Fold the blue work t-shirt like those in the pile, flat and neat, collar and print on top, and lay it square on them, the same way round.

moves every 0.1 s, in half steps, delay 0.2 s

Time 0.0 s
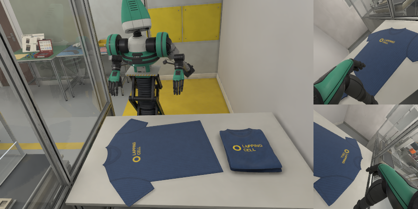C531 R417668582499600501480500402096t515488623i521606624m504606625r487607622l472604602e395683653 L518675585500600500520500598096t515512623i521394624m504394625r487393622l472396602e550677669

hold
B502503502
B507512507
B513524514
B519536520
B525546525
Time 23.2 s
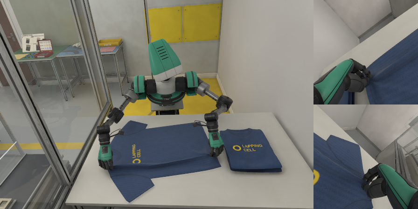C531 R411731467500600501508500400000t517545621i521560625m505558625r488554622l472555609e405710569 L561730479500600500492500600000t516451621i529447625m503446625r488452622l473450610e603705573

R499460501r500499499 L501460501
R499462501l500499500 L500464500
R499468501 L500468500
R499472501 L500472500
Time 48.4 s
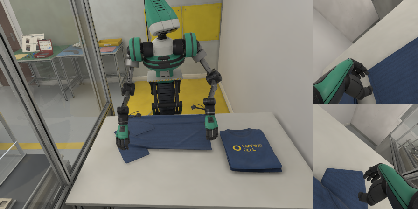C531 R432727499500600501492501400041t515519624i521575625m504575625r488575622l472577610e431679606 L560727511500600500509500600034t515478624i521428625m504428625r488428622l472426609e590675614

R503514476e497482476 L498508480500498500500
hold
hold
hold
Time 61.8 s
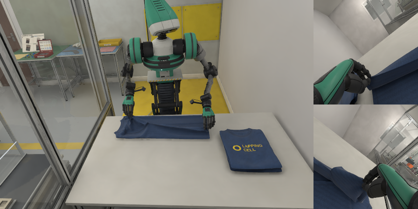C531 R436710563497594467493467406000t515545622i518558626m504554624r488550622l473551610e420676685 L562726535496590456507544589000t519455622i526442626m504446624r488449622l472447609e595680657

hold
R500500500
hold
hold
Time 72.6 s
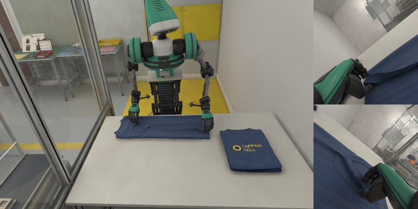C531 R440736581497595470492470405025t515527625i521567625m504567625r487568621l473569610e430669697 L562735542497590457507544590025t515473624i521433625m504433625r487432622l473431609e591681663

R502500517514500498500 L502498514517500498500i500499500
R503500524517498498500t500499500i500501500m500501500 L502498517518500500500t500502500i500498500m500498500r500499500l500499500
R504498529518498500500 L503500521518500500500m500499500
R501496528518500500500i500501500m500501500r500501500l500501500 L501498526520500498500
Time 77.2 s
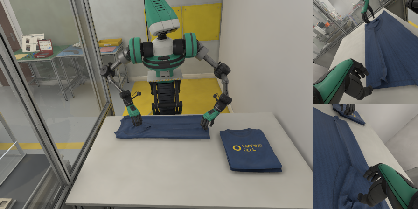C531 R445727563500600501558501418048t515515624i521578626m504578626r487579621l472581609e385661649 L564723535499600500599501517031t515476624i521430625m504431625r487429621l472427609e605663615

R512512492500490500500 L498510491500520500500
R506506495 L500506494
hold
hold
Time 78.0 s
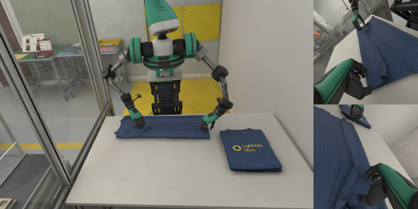C531 R447730561500600501564501423049t515514624i521579626m504579626r487579621l472581609e386663646 L564726533499600500600501501030t515476624i521430625m504431625r487430621l472428609e601663610

R495520507489502512500t500502500i500498500m500498500
R499522508488502513500t500505499i500497499m500498499r500499500
R504522510489502515500t500499500i500499500m500499500
R505518509491500514500
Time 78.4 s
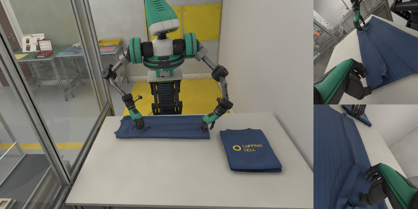C531 R446733562493600495564501423044t515518624i521577626m504577626r487578621l472580609e387664649 L564726533499600500600501501030t515476624i521430625m504431625r487430621l472428609e601663610

R508514509492500509500i500501500
R511508509494500505500
R515502514
R517498517
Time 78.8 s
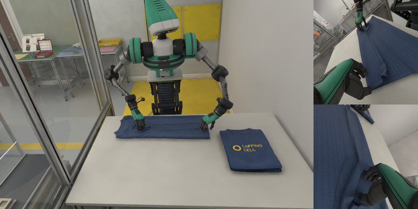C531 R447737563484598488563501423044t515517624i521576625m504576626r487577621l472580609e392669654 L564726533499600500600501501030t515476624i521430625m504431625r487430621l472428609e601663610

R519498518
R521500521
R523500523
R527500524
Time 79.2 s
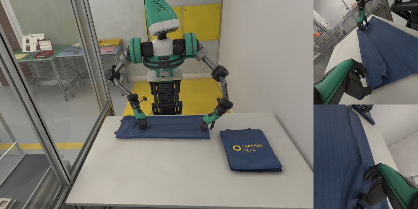C531 R450737566484598487563500423044t515517624i521576625m504576626r487577621l472580609e393670655 L564726533499600500600501501030t515476624i521430625m504431625r487430621l472428609e601663610

R527500524
R516500515
R507500505
hold
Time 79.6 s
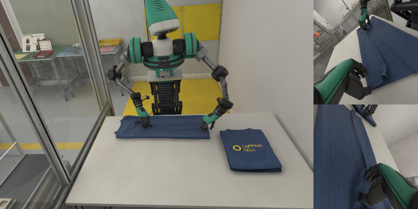C531 R456737571484598487563500423044t515517624i521576625m504576626r487577621l472580609e396672659 L564726533499600500600501501030t515476624i521430625m504431625r487430621l472428609e601663610

hold
hold
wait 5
R491498502
R484498503
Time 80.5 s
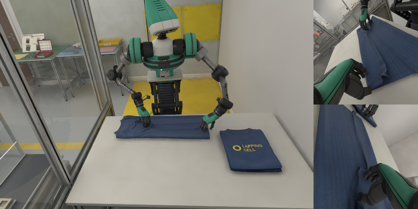C531 R456737571484598487563500423044t515517624i521576625m504576626r487577621l472580609e396672659 L564726533499600500600501501030t515476624i521430625m504431625r487430621l472428609e601663610

R479498503
R479500503
R477500507
R478500514
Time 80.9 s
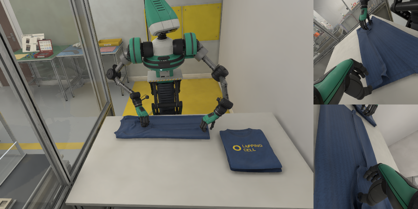C531 R452737572484598487563500423044t515517624i521576625m504576626r487577621l472580609e393669660 L564726533499600500600501501030t515476624i521430625m504431625r487430621l472428609e601663610

R485500522
R487500528
R492500531
R495500534501500499500
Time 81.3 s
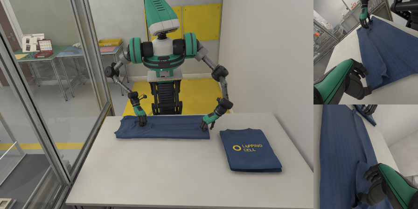C531 R449737576484598487563500423044t515517624i521576625m504576626r487577621l472580609e390664663 L564726533499600500600501501030t515476624i521430625m504431625r487430621l472428609e601663610

R501500537
R503500537503500497500
R506500537503500497500
R509498537504500496500
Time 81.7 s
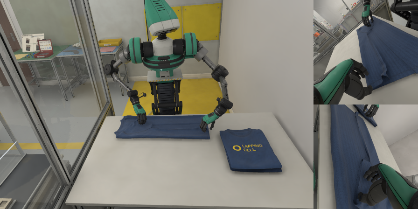C531 R449737582485598488563500423044t515517624i521576625m504576626r487577621l472580609e389661666 L564726533499600500600501501030t515476624i521430625m504431625r487430621l472428609e601663610

R512492532504498496500
R517488525503496497500t500501500r500499500l500499500
R525482516503496497500
R531478510503494497500m500499500r500498500l500498500
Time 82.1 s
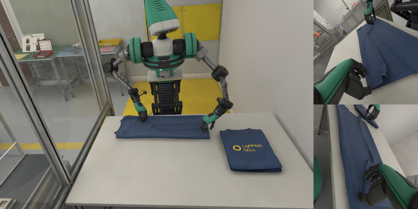C531 R451736589488599490564501423044t515517624i521576625m504576626r487577621l472580609e389658671 L564726533499600500600501501030t515476624i521430625m504431625r487430621l472428609e601663610

R531478502503494497500i500499500r500499500
R531482496501492499500i500501500r500499500
R532484493501492499500i500499500
R532484493501492499500i500501500
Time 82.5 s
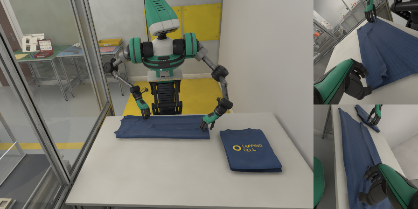C531 R458732591490599492568501426043t515518624i521576625m504575626r487576621l472578609e389659669 L564726533499600500600501501030t515476624i521430625m504431625r487430621l472428609e601663610

R533486495501492499500t500501500i500499500
R534486494501492499500i500499500m500499500
R533486492501492499500t500504499i500498500
R533488492502492496500t500501500l501499500
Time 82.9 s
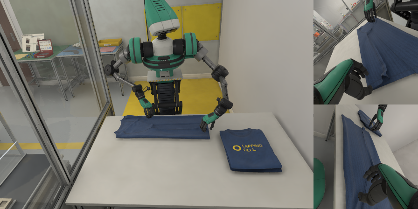C531 R463729590491599492571501430042t515518624i521576625m504575625r487575621l472578609e390662666 L564726533499600500600501501030t515476624i521430625m504431625r487430621l472428609e601663610

R534490494502492496500
R533492492501492499500i500501500r500499500
R533492492501494499500i500499500
R532492493501494499500i500501500
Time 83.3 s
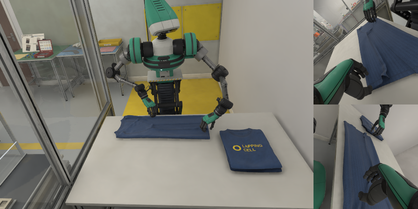C531 R471727588493599493575501434040t515520624i521574625m504574625r487575621l473577609e393668661 L564726533499600500600501501030t515476624i521430625m504431625r487430621l472428609e601663610

R532494493501494499500i500499500m500499500
R529496493501494499500
R527496492
R526496493500496500500i500501500l500499500
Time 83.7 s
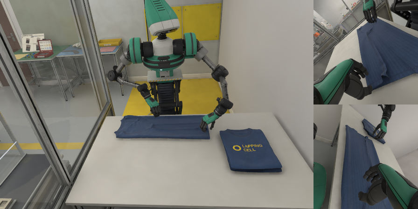C531 R478726586494600494578501438039t515520624i521574625m504574625r487574621l473577609e397673657 L564726533499600500600501501030t515476624i521430625m504431625r487430621l472428609e601663610

R526498493500496500500t500501500i500499500
R522498494501496499500i500499500
R513498497
R504500499499498499500
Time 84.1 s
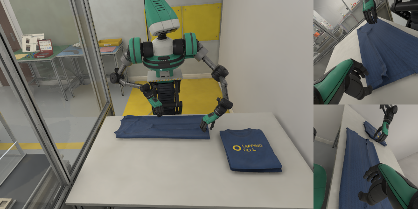C531 R483725585494600494580501440038t515520624i521573625m504573625r487574621l473576609e401677655 L564726533499600500600501501030t515476624i521430625m504431625r487430621l472428609e601663610

hold
hold
R518496500501496499500
R538496498503494500500i500501500r500499500 L500502500
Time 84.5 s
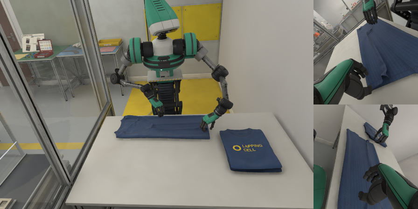C531 R483725585495600493580500440038t515520624i521573625m504573625r487574621l473576609e401677654 L564726533499600500600501501030t515476624i521430625m504431625r487430621l472428609e601663610

R555494496503490500500i500500501m500499500
R561494497503488497500i500501500r500499500l500499500 L500504500
R570494497503488497500t500505500i500498500m500498500 L500504500
R575496498503488497500t500501500i500499500m500499500r500499500l500499500 L499504501
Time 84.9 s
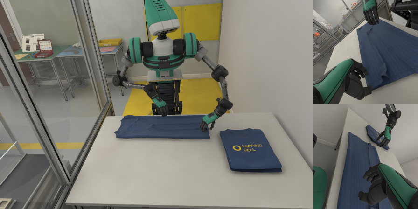C531 R493725584496600495584501446038t515520624i521573626m504573625r487573621l473576609e408682649 L564726533499600500600501501030t515476624i521430625m504431625r487430621l472428609e601663610

R581494498503486497500t500504500i500497500m500499500 L500504500
R584496495503484497500t500499500i500499500r500499500l500499500 L500504500
R588496494503484497500 L500504500
R590498496504484496500t500499500r500499500l500499500 L500506500
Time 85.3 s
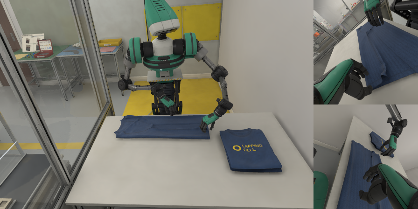C531 R507724584497600497588501453033t515523624i521571625m504572625r487573621l473575609e417687644 L564727533499600500600501501030t515476624i521430625m504431625r487430621l472428609e601664610

R591498497504482496500 L500506500
R591498497503482497500t500501500i500499500r500499500l500499500 L499504501
R592498496503484497500m500499500e568500450 L500504500
R590502496501488499500r500499500l500499500 L500506500
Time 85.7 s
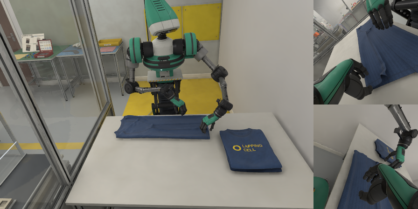C531 R528724582499600500594501465034t515523624i521571625m504571625r487572621l473574609e435690632 L564728533499600500600501501030t515476624i521430625m504431625r487430621l472428609e600664610

R587506495501488499500 L500506500
R585510497500488497500t500501500 L500504500
R582514497499490499500i500499500e556482458 L501504501
R578518498499492499500l500499500e544474445 L499504501
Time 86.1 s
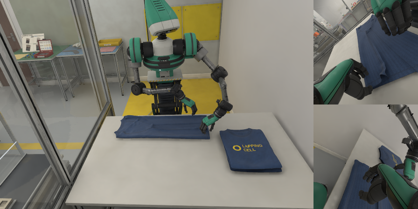C531 R546725581499600501597501474032t515523624i521570625m504570625r487571621l473573609e450689624 L564730533499600500600501501030t515476624i521430625m504431625r487430621l472428609e600664609

R568520496499492499500m500499500e536468438
R561520497500492497500e536466444 L499504499
R554516498501492499500e535468453
R546514497e532472464 L500502500
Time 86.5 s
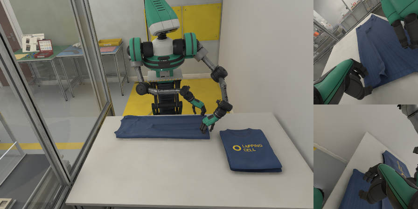C531 R561729581499600500598501481031t515524624i521569625m504570625r487571621l472572609e459683612 L564730533499600500600501501030t515476624i521430625m504431625r487430621l472428609e599665609

R527508497499498499500e520484480
hold
hold
hold
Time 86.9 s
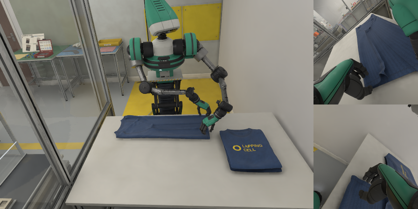C531 R568731580499600500599501483031t515524624i521569625m504570625r487571621l472572609e464679607 L564731533499600500600501501030t515476624i521430625m504431625r487430621l472428609e599665609

R501508501501500499500 L499508501501502499500
R503518503e500494494 L499516501
R504526504e502492490 L497522500500500500500
R503528503e502492490 L497522500
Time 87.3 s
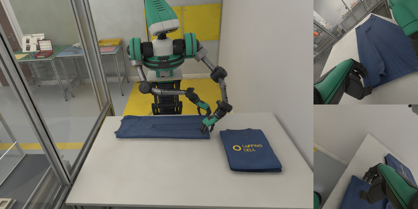C531 R568733581500600501599500483031t515524624i521569625m504569625r487571621l472572609e464679607 L563733533500600501600500500030t515476624i521430625m504431625r487430621l472428609e598665609

R503526503e505496493 L497524503
R504520502e505496493 L496520501
R501512501e502498496
hold
